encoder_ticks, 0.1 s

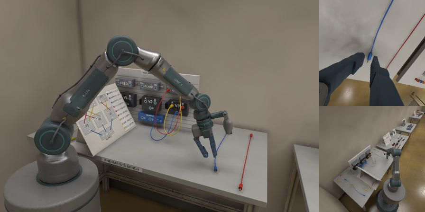R joints 51 33 96 -13 34 121, 416 -522 74, 9 -31 -95, 29 -90 32, 20. Torso joints 75. Base. Camera -523 -722 593, 85 43 -31, 46 -89 3
2627,2427,3141,1903,2430,3425,20,75,0,0,2048

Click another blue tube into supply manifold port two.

2630,2449,3138,1899,2410,3429,20,75,0,0,2048
